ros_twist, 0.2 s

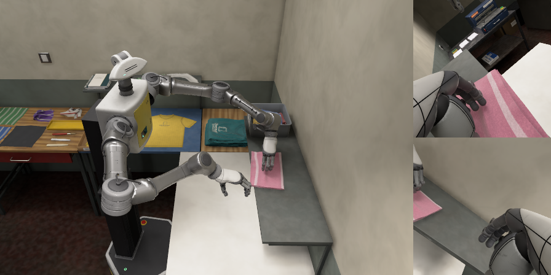R 621 -309 482, 20 4 -98, 97 16 20, 69, tips 12 8 134, 25 94 135, 7 94 135, -11 94 131. L 751 27 363, 0 -2 -100, -4 100 -2, 65, tips 12 -10 134, 25 -91 135, 7 -91 135, -11 -92 131. Base. Camera 649 -1256 1485, -13 79 -61, 99 16 0

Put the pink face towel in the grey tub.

right_twist: {linear: {x: 0.000, y: 0.000, z: 0.000}, angular: {x: 0.00, y: 0.00, z: 0.00}}
right_gripper: {position: 0.070}
right_thumb: {thumb_x: 0.000, thumb_y: 0.000, thumb_z: 0.000}
right_index: {index_x: 0.000, index_y: 0.000, index_z: 0.000}
right_middle: {middle_x: 0.000, middle_y: 0.000, middle_z: 0.000}
right_ring: {ring_x: 0.000, ring_y: 0.000, ring_z: 0.000}
left_twist: {linear: {x: -0.001, y: 0.004, z: -0.011}, angular: {x: 0.00, y: 0.00, z: 0.00}}
left_gripper: {position: 0.065}
left_thumb: {thumb_x: 0.000, thumb_y: 0.000, thumb_z: 0.000}
left_index: {index_x: 0.000, index_y: 0.000, index_z: 0.000}
left_middle: {middle_x: 0.000, middle_y: 0.000, middle_z: 0.000}
left_ring: {ring_x: 0.000, ring_y: 0.000, ring_z: 0.000}
cmd_vel: {linear: {x: 0.000, y: 0.000}, angular: {z: 0.00}}
